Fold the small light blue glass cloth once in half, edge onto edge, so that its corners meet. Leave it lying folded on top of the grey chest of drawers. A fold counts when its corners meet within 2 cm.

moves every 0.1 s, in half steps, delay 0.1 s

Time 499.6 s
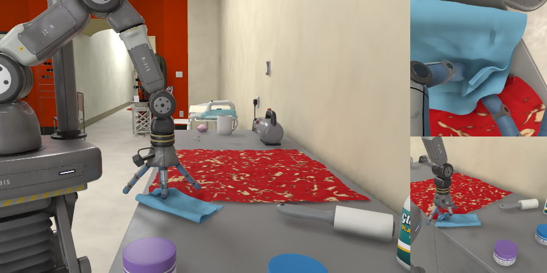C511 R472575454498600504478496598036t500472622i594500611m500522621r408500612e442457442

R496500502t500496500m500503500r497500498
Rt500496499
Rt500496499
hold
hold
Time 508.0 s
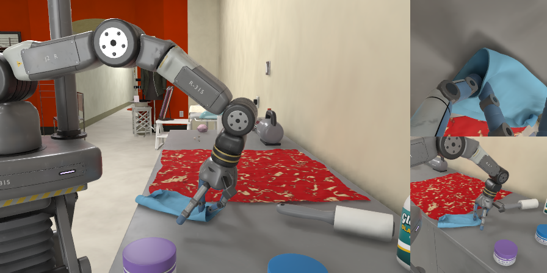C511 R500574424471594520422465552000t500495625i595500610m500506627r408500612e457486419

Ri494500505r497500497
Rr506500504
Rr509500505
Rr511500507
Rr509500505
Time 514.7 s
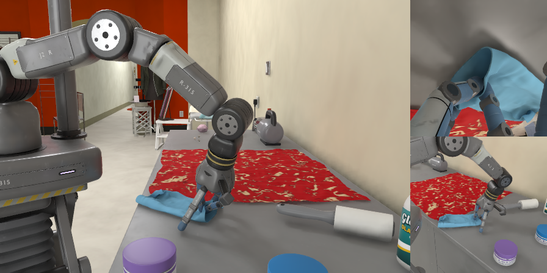C511 R500573424478592533420464547000t500498623i589500615m500507628r463500623e456483415

Ri506500495m500507501r485500499
Rm500507501
Rm500507500
Ri505500495m500507500
Ri505500495m500507500r498500500
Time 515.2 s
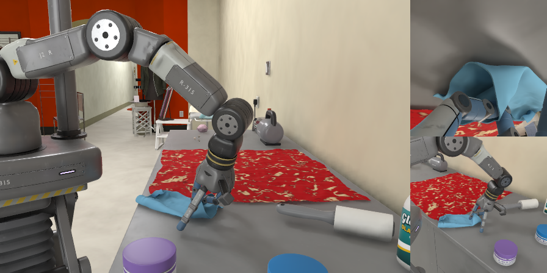C511 R500573424478592533420464547000t500521606i593500611m500530632r442500623e456483415

Ri505500495m500507499
Ri505500495m500507499
Ri505500495m500507499
Ri505500495m500507499
Ri505500495m500507498
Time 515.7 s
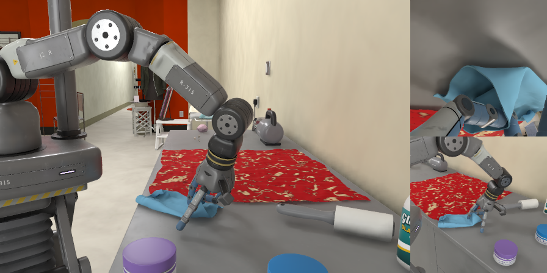C511 R500573424478592533420464547001t500525600i596500609m500540631r440500623e456483415

Ri505500495m500507498
Rm500507498
Ri502500498m500507498
Rt500488509m500506497
Rt500488510
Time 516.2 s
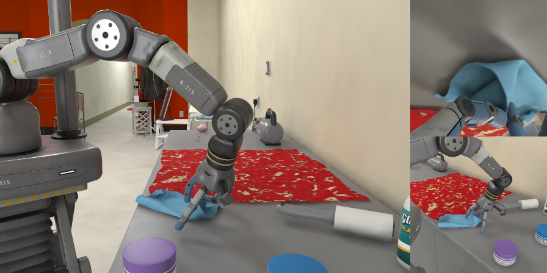C511 R500573424478592533420464547010t500525600i601500604m500549629r440500623e456483415

Rt500488509m500500498
Rt500487508m500497499
Rt500487507m500495499
Rt500486507m500495499
Rt500486507m500495499
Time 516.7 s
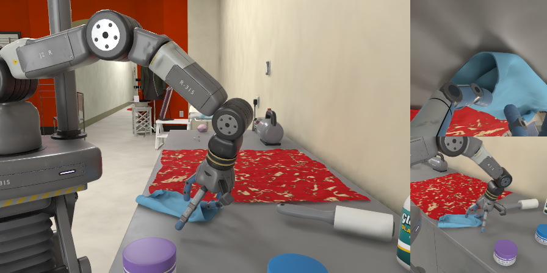C511 R500573424478592533420464547029t500506614i600500604m500549626r440500623e456483415

Rt500488507m500495499
Rm500495498
Rm500496498
Rm500497498
hold
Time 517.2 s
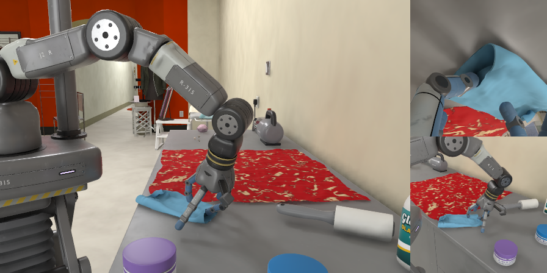C511 R500573424478592533420464547036t500490623i600500604m500540623r440500623e456483415

Rm500499500
R493498496
R489500491503502499500
R485500490504504498500
R483500494504502498500
R485498497504500498500
R491496499
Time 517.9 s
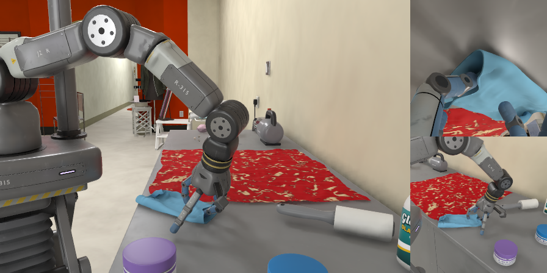C511 R497573422479591535420463548036t500490623i600500604m500540623r440500623e455481413

hold
R497498501
hold
Rr505500500
Rr516500501
Rr516500501
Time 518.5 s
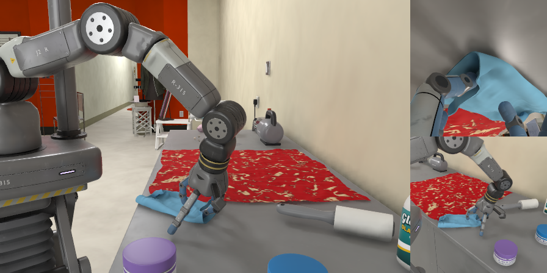C511 R496573422480591536420463547036t500490623i600500604m500540623r443500623e454480413

Rr516500500
Rr515500499
Rr513500499
hold
hold
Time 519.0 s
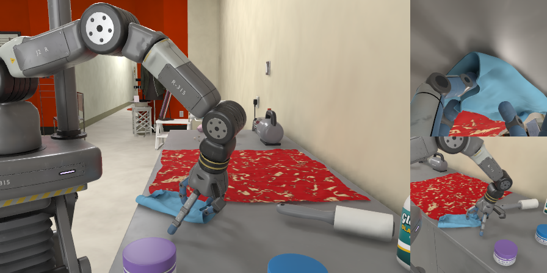C511 R496573422479591536420463547036t500490623i600500604m500540623r466500623e454480413

hold
hold
hold
hold
hold
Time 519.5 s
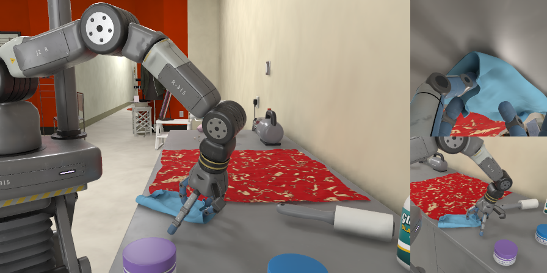C511 R496573422479591536420463547036t500490623i600500604m500540623r468500623e454480413

R504496493
R513496484
R516496479
R517494478
R517494478
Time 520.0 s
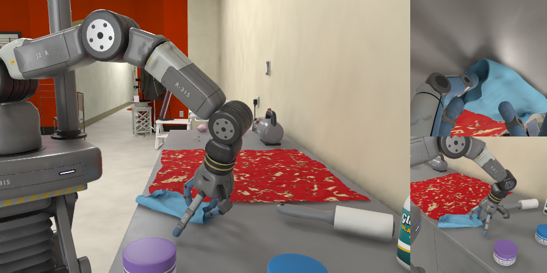C511 R500573418479591536420463547036t500490623i600500604m500540623r468500623e455483412

R513494480
R505496489
hold
R497498501
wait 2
R490500505498500499500
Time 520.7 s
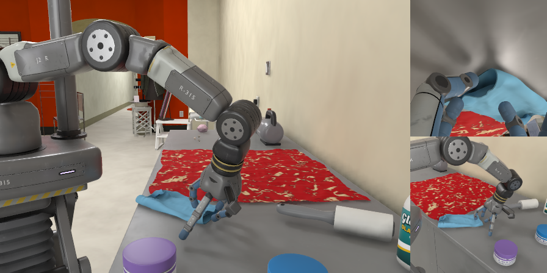C511 R503572415479591536420463547036t500490623i600500604m500540623r468500623e456488410

R481502514498500496500
R478500519498500496500
R478500519496502495500
R482500517492502497500
R486498515488502500500
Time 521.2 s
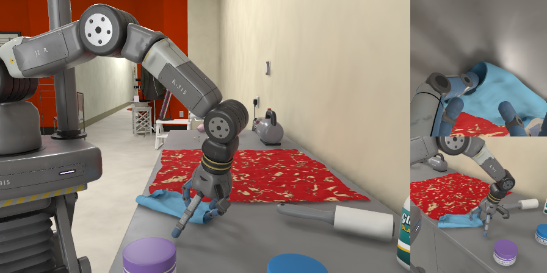C511 R498573419483593534419467549036t500490623i600500604m500540623r468500623e454481412

R492498512480502501500
R496500509475500502500
R496502507475500505500
R498502503480500506500
hold
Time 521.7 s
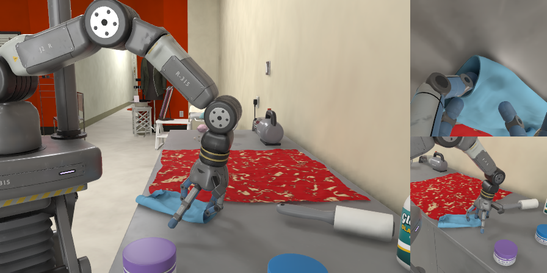C511 R497574421480597515420475555036t500490623i600500604m500540623r468500623e454477418

R497500501497500501500
hold
hold
R497500501
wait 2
Rr490500500
Rr484500501
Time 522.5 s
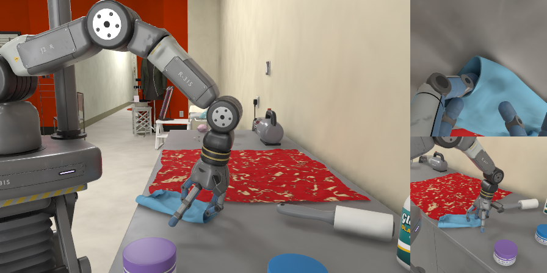C511 R497575421480597512421476556035t500491622i600500604m500540623r468500623e455477420

Rr484500501
Rr484500500
Rr486500500
R497502501
hold
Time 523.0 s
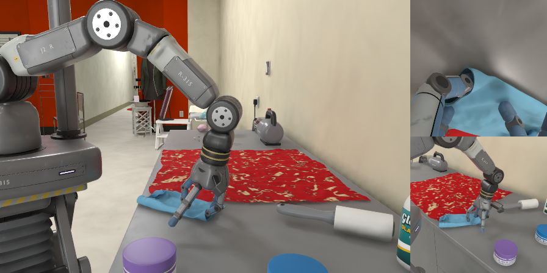C511 R497575421480597512421476556035t500491622i600500604m500540623r452500623e455477420

hold
hold
R497498501511500498500
R497498498524500496500
R496496495529498493500
R496494495527498491500
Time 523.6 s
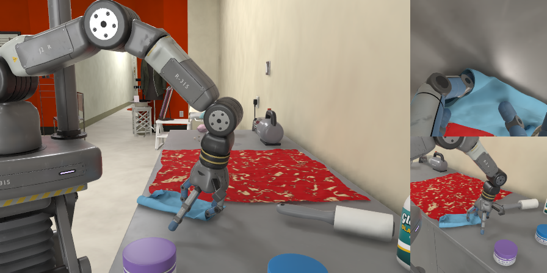C511 R497575421481595523420471553035t500492622i600500604m500540623r446500623e454478417

R497494498518500495500
hold
hold
Rr510500500
Rr516500500
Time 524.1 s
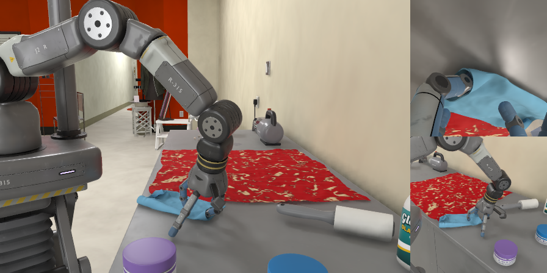C511 R497574420484593533419468549036t500490623i600500604m500540623r446500623e454478413

Rr515500500
Rr513500500
Rr512500500
Rr511500500
hold
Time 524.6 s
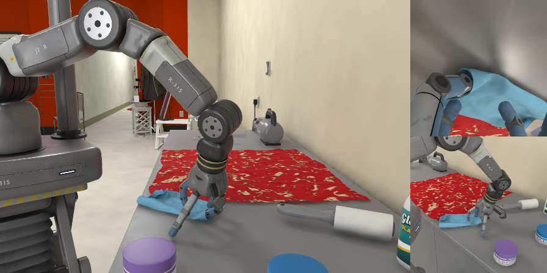C511 R497574420484593533419469549036t500490623i600500604m500540623r466500624e454478413

hold
hold
R497496501
R498494503
R502494508
R503496514
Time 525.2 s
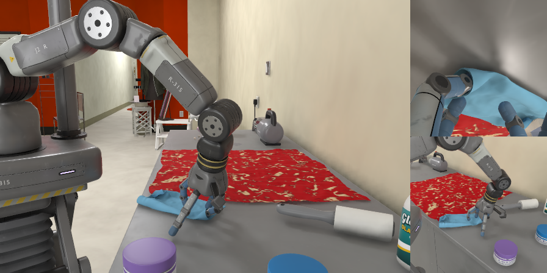C511 R497574421484593533419469549036t500490623i600500604m500540623r472500623e454478413

R505498518497500501500
R505498518493502500500
R503498514483502503500
R501500510474500507500
R498504506473500509500
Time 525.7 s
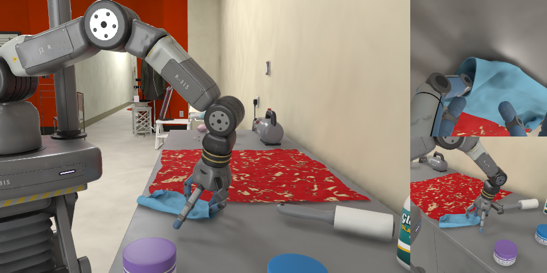C511 R499574425483595525420472552036t500490623i600500604m500540623r472500623e454478417

R499504504478500505500
R499502502487500501500
hold
hold
Rr490500500
Rr488500501
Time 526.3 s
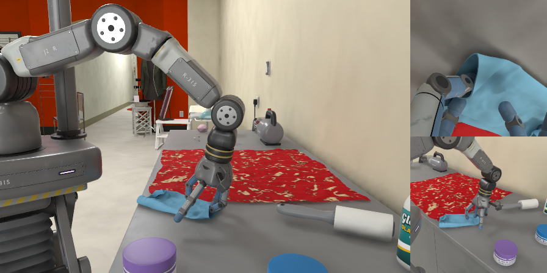C511 R499575425480597512421477556035t500491622i600500604m500540623r472500623e456479422

Rr487500501
Rr487500500
Rr487500500
Rr488500500
hold
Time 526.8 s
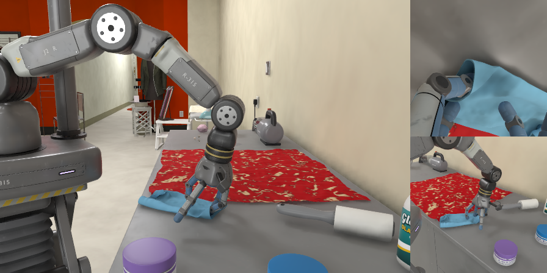C511 R499575425480597512421477556035t500491622i600500604m500540623r461500623e456479422

hold
hold
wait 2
Rr490500500
Rr487500500
hold
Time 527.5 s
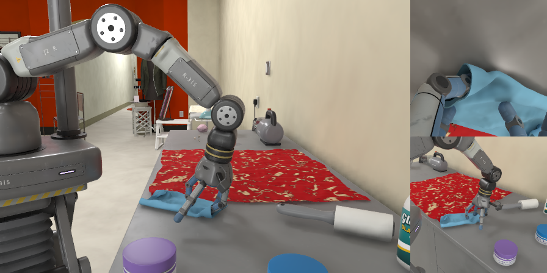C511 R499575425480597512421477556035t500491622i600500604m500540623r455500623e456479422

Rr490500500
Rr491500500
hold
Rr492500500
hold
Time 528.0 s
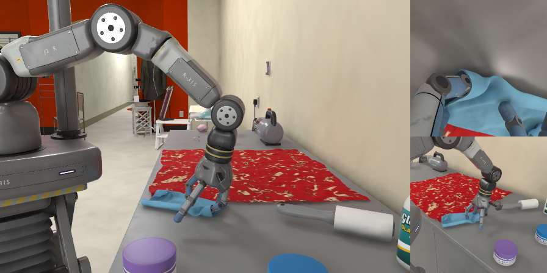C511 R499575425480597512420477556035t500491622i600500604m500540623r444500623e455479422

hold
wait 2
R496500495499504502500
R495500490499510502500
R496500481500514500500
R495500475500518500500
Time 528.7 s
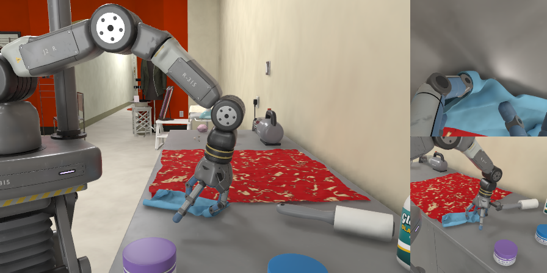C511 R499575424480597512422476559035t500491622i600500604m500540623r439500623e455479422

R492500468500520500500
R492500464500524500500
R495500461500524500500
R494500458500524500500
R493500460500524500500
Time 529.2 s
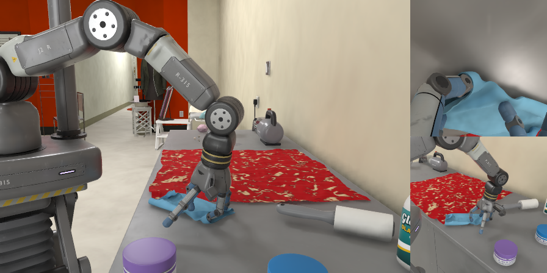C511 R499575416483597516435476572035t500491622i600500604m500540623r439500623e454478416

R493500460499524502500
R493500460499522502500
R493500460500518500500
R494500462500516500500
R492500464500514500500
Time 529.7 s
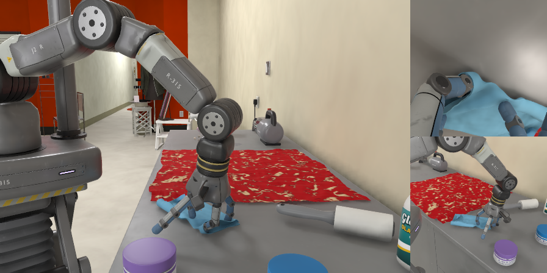C511 R498575405486597520451476584035t500492622i600500604m500540623r439500623e453478409

R493500467500512500500
R494500472500508500500
R496500481
R496500488500502500500
hold
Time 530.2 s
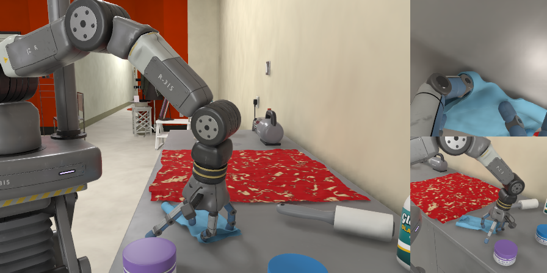C511 R498575397488597521458476588035t500492622i600500604m500540623r439500623e451479404

hold
hold
R501500503499496502500
R507500504499492502500
R510500507502492501500
R509498508503492499500
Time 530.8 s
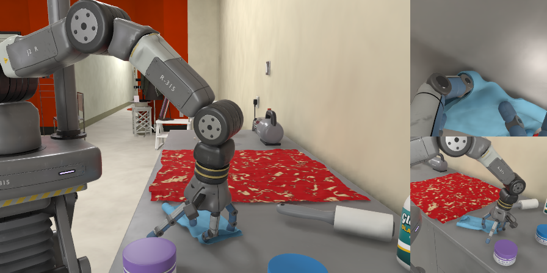C511 R498575397488597520457477587035t500491622i600500604m500540623r439500623e452481405

R504494505509496494500
R502490501515502491500
R505490496517510492500
R511494490512516496500
R519496486507522500500
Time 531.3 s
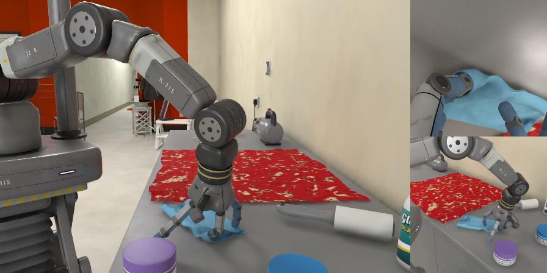C511 R501573398492595529456470585036t500490623i600500604m500540623r438500623e452482402

R523492484503526502500
R520484484501528503500
R517474489496530502500
R509462497495532504500
R501454506493536507500
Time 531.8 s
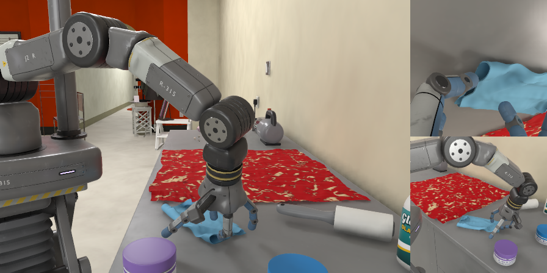C511 R507570394498595532478468592036t500490623i600500604m500540623r438500623e452485400

R495442516491552511500
R490434527488568514500
R481436533488580514500
R475444539490586512500
R470454542491590511500
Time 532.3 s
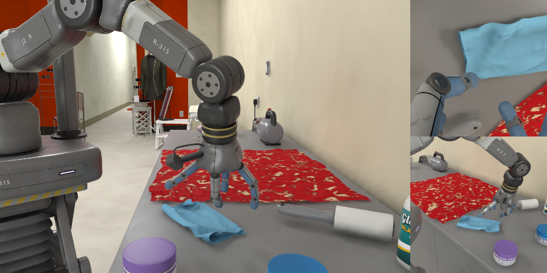C511 R506556399504597523533477592036t500490623i600500604m500540623r438500623e447468406

R469460544490592508500
R469466544491592506500
R466472545493592503500
R462478544496592499500
R459480545497592498500
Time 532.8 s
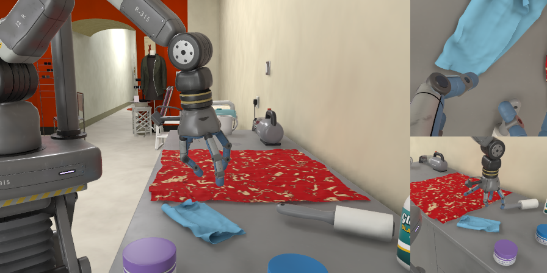C511 R498546410512599507592486536036t500490623i600500604m500540623r438500623e436451418

R458482546499592494500
R455486547499592490500
R451488549500590488500
R450490551502588487500
R449492548502578487500
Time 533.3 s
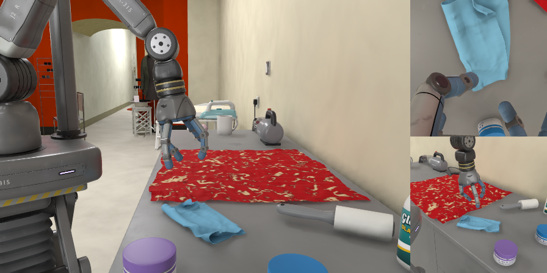C511 R487542423519598492587480454036t500490623i600500604m500540623r438500623e424441427

R451494547503564488500
R459496538504544491500
R471498526502526494500
R484498513501514498500
R492498505
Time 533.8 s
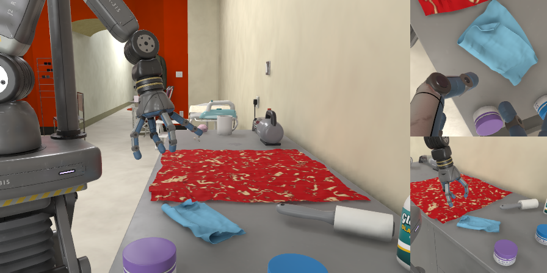C511 R475541434523596483551474418036t500490623i600500604m500540623r438500623e415438433

hold
hold
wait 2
R498498499
R499500497
hold
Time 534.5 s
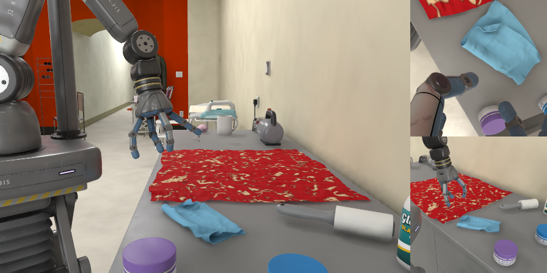C511 R475541434522596483549474417036t500490623i600500604m500540623r438500623e415438433

R498498499
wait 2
R497500501
R498512499e500514500
R498528499e498530499
R496542499e500544500
R497548501e503546502
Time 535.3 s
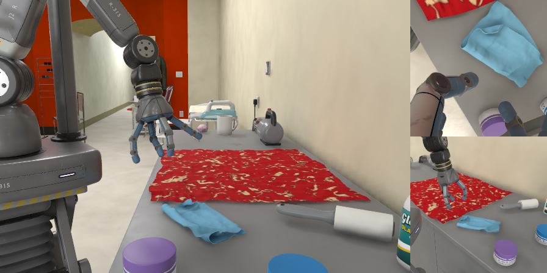C511 R475545434522596483549474417036t500490623i600500604m500540623r438500623e416441433

R498546499e504544501
R498540499e500542500
R498536499e497540501
R497536501e497540501
R497538501e500540500
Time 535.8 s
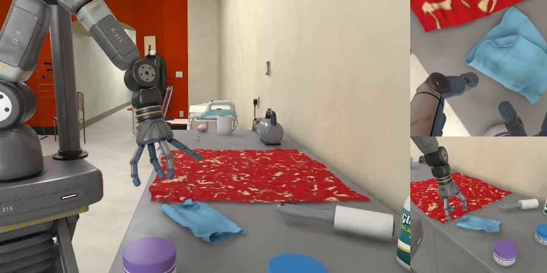C511 R475558434522596483549474417036t500490623i600500604m500540623r438500623e416453433

R498536499e498540499
R498528499e491538499
R498512499e489524498
hold
hold
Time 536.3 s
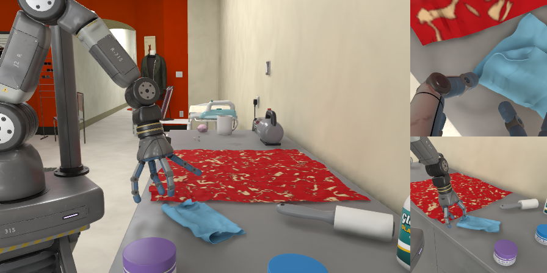C511 R475566434522596483549474417036t500490623i600500604m500540623r438500623e415463433

hold
hold
Rr496500500
Ri493500507r491500498
Ri487500512r484500494
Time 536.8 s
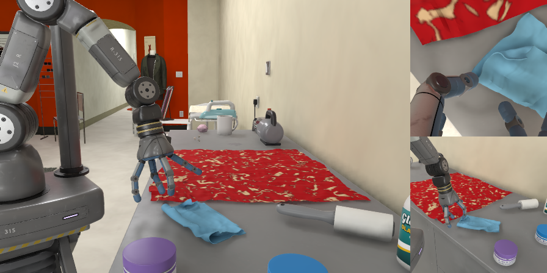C511 R475566434522596483549474417036t500490623i600500604m500540623r437500623e415463433

Ri486500511r484500494
Ri486500510r484500493
Ri485500509r486500492
Ri484500508r488500493
Ri484500507r490500494
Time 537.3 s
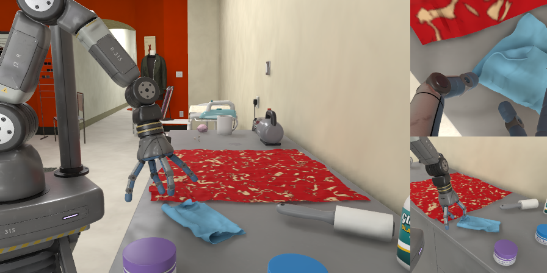C511 R475566434522596483549474417036t500490623i583500619m500540623r415500616e415463433

Ri484500506r493500495
Ri483500505r494500495
Ri483500504
Ri483500503
R497502501i486500501
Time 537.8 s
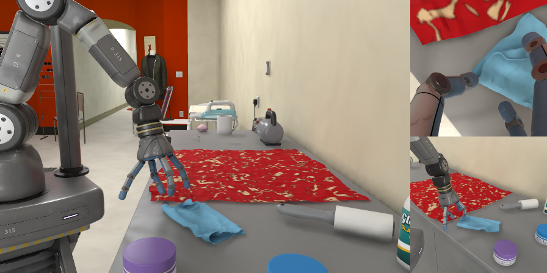C511 R475566434522596483549474417036t500490623i558500628m500540623r404500608e415463433

R494510498i490500500
R489520498501498498500i492500499r498500498
R492524497i493500499
R498526496i493500499
R501524496i494500498
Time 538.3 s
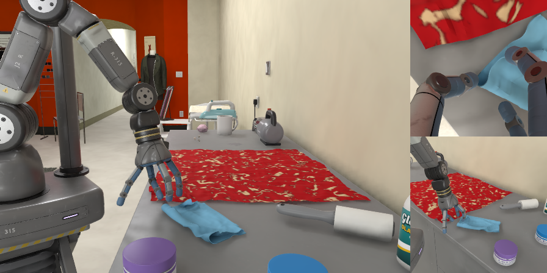C511 R474570434523596484550474417036t500490623i542500628m500540623r404500608e417463433

R499518497i495500498
R498512499i495500498
R498508499i495500498
Ri495500498
Rt500496503i495500497
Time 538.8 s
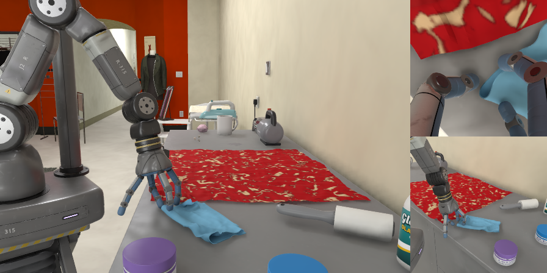C511 R474575433523596484550474417034t500492622i533500626m500540623r404500608e421465434

Rt500494504
Rt500491505i498500499
R499502497498502499500t500489505
R499500494494502491500t500487505
R497496493487502484500t500486505
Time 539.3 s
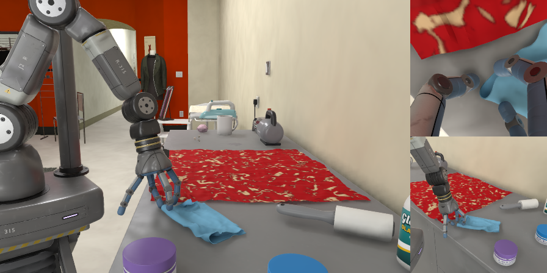C511 R474574433523596484549474417035t500492623i528500623m500540623r404500608e421465434

R497498491486502481500t500487504
R499500487489504483500t500489503
R503502485494502491500t500494501
R505504484t500500499
R507504486498500499500t500506498
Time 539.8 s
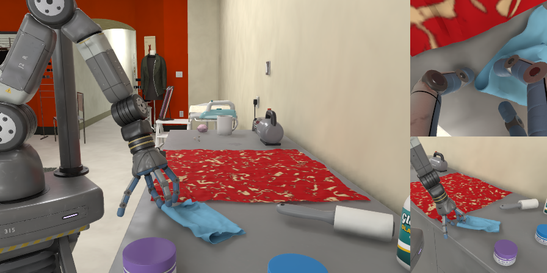C511 R474573432535590475543461419042t500484625i528500623m500540623r404500608e418464435

R506502487t500509498
R505498489t500510498
R504496491t500505500
R505496492t500498501
R505498492t500495501
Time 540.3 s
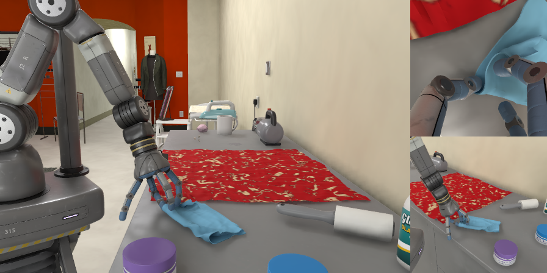C511 R476574428535590475543460419031t500495622i528500623m500540623r404500608e420465434

R503498495
R499498497
hold
hold
R497496501499500502500
R500494500498500503500
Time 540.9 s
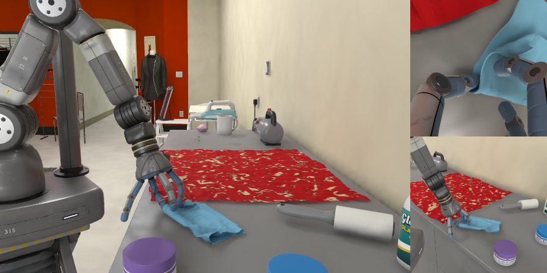C511 R477574427536590474543460419036t500491623i528500623m500540623r404500608e420465434

R504494498
R507496493
R508498491
R508498491
R506498494
